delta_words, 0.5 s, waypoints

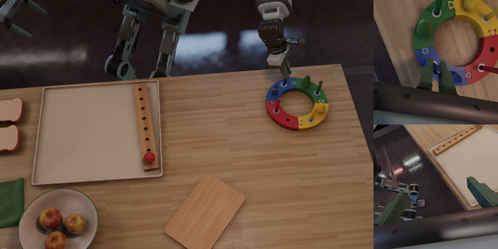R -572 1220 1213, 79 56 -25, -29 -2 -96, 110. L 337 1374 1091, 38 91 -20, -46 0 -89, 11. Base. Camera 1464, -2 84 54, 100 2 0

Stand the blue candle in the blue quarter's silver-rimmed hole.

R right 0 L left 1 down 5 tipaway 0 close 5 B500500500
